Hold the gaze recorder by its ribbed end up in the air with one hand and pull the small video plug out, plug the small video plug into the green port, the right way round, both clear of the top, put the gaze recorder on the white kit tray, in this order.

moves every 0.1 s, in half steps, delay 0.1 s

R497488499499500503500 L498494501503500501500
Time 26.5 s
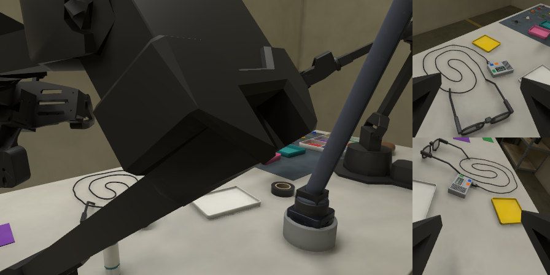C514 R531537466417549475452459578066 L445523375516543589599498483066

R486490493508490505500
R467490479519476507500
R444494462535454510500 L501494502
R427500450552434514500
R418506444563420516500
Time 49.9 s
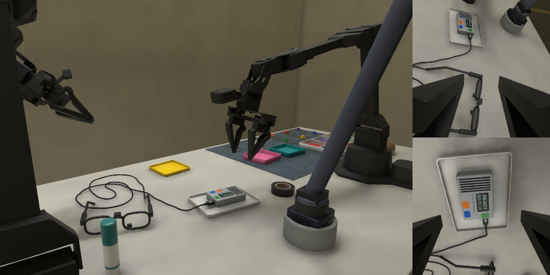C514 R520552422473596489552505415066 L441527400579562503529468410029

hold
hold
hold
hold
hold
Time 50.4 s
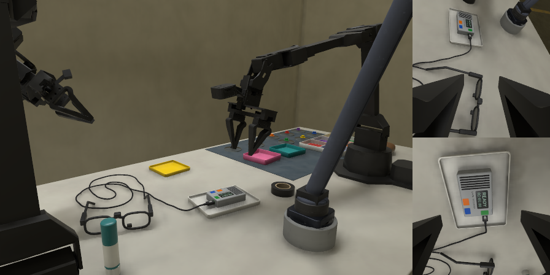C514 R520551422473596489552505415066 L441527400579562503529468410029

hold
hold
hold
hold
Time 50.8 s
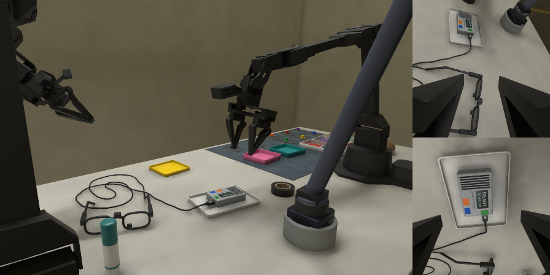C514 R520551422473596489552505415066 L441527400579562503529468410029

hold
L503478493507500503500
hold
hold
R496454498
done
